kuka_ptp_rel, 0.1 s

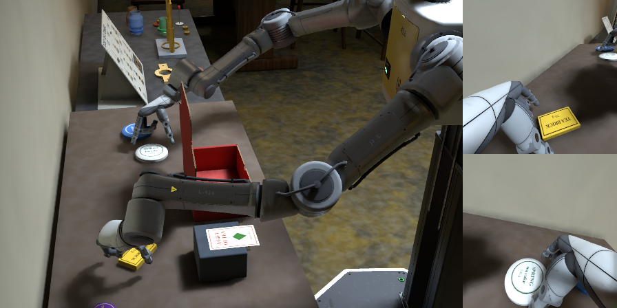R joints 52 48 -70 78 53 -30 63, 778 -224 39, 0 41 -91, 100 -3 -1, 73, tips 9 -10 133, 17 111 135, 6 47 81, -11 44 72. L joints 48 34 -22 50 78 -63 -18, 784 307 48, -16 -36 -92, -91 42 0, 59, tips 10 0 134, 16 -103 136, 7 -47 80, -11 -43 72. Torso joints 749. Base. Camera 586 1376 948, -3 -86 -51, -100 3 1

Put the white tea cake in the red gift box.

R: PTP_REL {A1 -0.67, A2 -1.23, A3 0.41, A4 -0.79, A5 -1.32, A6 0.01, A7 0.41}
R: GRIP(73.0)
L: PTP_REL {A1 -0.02, A2 -0.07, A3 -0.01, A4 -0.15, A5 0.01, A6 0.09, A7 -0.15}
L: GRIP(58.7)
SET_torso({t1 1.4})
